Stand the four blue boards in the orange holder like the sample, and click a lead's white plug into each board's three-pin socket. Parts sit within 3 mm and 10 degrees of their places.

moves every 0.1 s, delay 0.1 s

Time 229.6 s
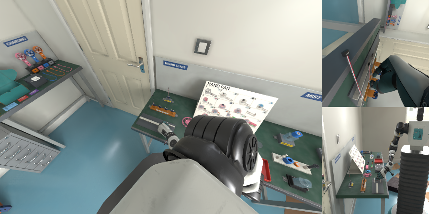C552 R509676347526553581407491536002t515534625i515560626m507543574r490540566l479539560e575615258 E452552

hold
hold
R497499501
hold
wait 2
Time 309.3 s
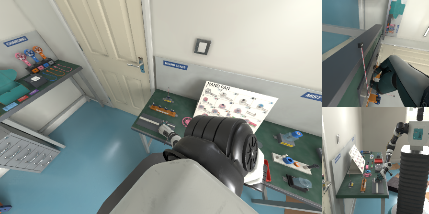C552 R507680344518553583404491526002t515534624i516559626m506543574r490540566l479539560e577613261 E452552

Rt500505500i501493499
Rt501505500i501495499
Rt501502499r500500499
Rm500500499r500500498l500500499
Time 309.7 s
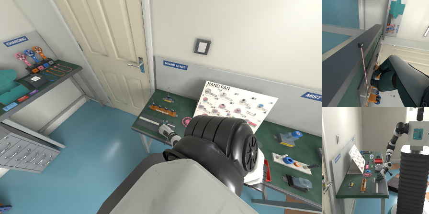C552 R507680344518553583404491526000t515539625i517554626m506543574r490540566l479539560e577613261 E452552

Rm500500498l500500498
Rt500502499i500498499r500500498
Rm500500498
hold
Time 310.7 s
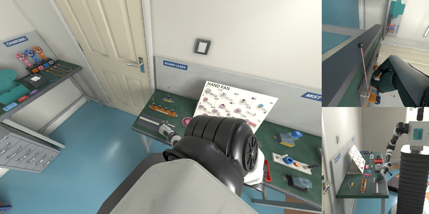C552 R507680344518553583404491526000t515538624i516553626m506543571r490540564l479539558e577613261 E452552

R499495500t501505499l500501498
R499494500m500500498r500500498
R499495500
R498495500
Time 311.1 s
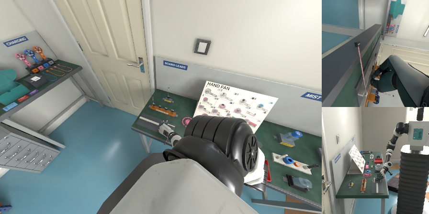C552 R508678344518553583404491526000t515539624i517553626m506543569r490541561l478540556e578612260 E452552

hold
hold
hold
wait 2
R498495503498502502500
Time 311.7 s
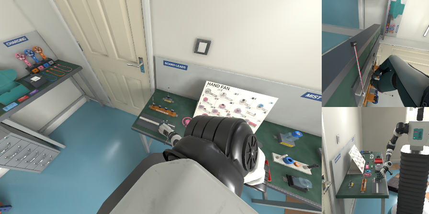C552 R507677344518553583404491526000t515539624i517553626m506543569r490541561l478540555e578612260 E452552

R497490507494503505500
R495484512491505508500
R494481516488506510500
R493479518487506510500
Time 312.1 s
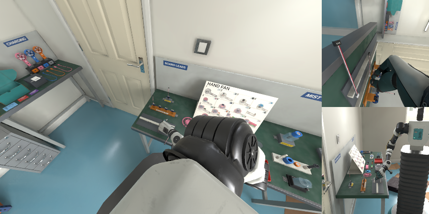C552 R508674349516560579405487529000t515539624i517553626m506543569r490541561l478540555e581611265 E452552

R493479518486504510500
R494480518485502508500
R494481520485500507500
R493481521484497505500
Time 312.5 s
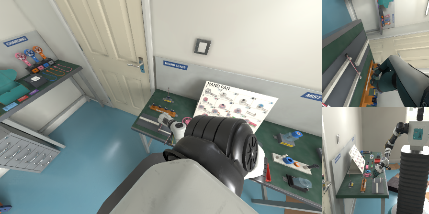C552 R506667356511576564409481538000t515539624i517553626m506543569r490541561l478540555e582610271 E452552

R493483522483494503500
R492483523482493502500
R492485523482493501500
R492487522482494501500
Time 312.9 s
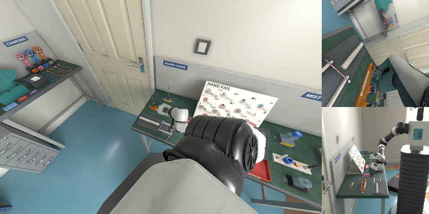C552 R502661362503589545408485536000t515539624i517553626m506543569r490541561l478540555e586598290 E452552

R492489522483495502500
R493491521484497503500
R494493518486499504500
R495494516486501505500
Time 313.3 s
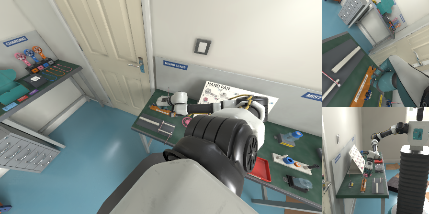C552 R500658369498597523406490532000t515539624i517553626m506543569r490541561l478540555e585581311 E452552

R497496516486502507500
R497496516486503508500
R497497515486504509500
R496498514486505510500
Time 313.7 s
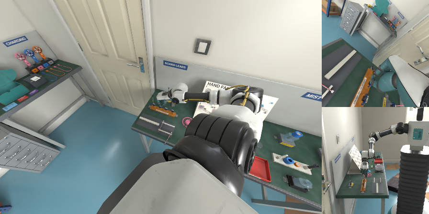C552 R498656376489599504407488536000t515539624i517553626m506543569r490541561l478540555e581578318 E452552

R496499513486505511500
R496501511487505510500
R496502508490503508500
R497503503
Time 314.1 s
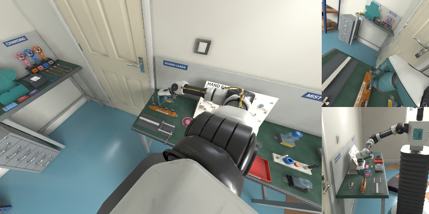C552 R497656381474596487412483545000t515539624i517553626m506543569r490541561l478540555e576584319 E452552

R498503500498501501500
R499501499500501500500
hold
hold
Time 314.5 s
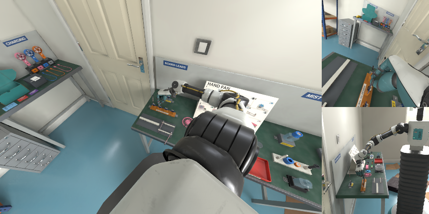C552 R496658382470594483414481547000t515539624i517553626m506543569r490541561l478540555e574589318 E452552

R500499499
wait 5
R499498498
hold
hold
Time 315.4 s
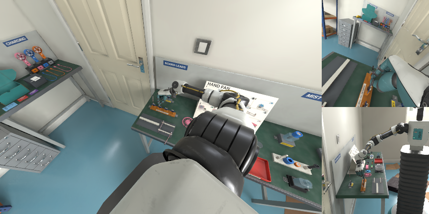C552 R496658382470594483414481547000t515539624i517553626m506543569r490541561l478540555e574588319 E452552

hold
R500500498501501501500
R500501497503503502500
R501501496504504503500
R501501497504504503500
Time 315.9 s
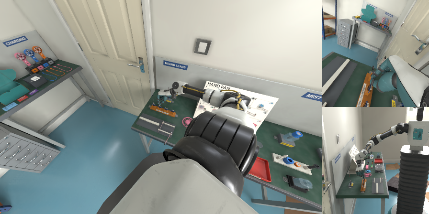C552 R496658381469594485415479548000t515539624i517553626m506543569r490541561l478540555e575587318 E452552

R500501498503503502500
R499502498502502501500
hold
R499500499
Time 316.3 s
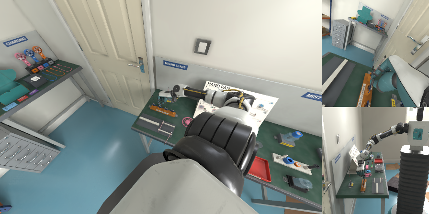C552 R496659381465593491418474551000t515539624i517553626m506543569r490541561l478540555e577586317 E452552

hold
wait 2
R499499498
hold
R499499497
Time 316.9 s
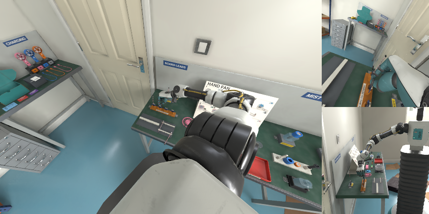C552 R496660381465593491418474551000t515539624i517553626m506543569r490541561l478540555e577586317 E452552

R500499497
R500499498498500499500
R499498500495499499500
R498498503493499499500
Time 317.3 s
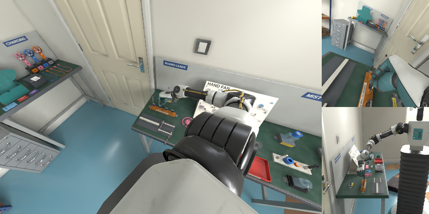C552 R497660380466593489418475551000t515539624i517553626m506543569r490541561l478540555e578585317 E452552

R498498504492499499500
R498499504492499499500
R498499503492499499500
R499498503493499499500
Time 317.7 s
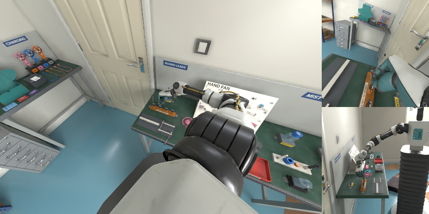C552 R497660381467592479417482552000t515539624i517553626m506543569r490541561l478540555e574589318 E452552

R499498503493499499500
R499498504493500498500
R498499503493500498500
R499499503493500499500
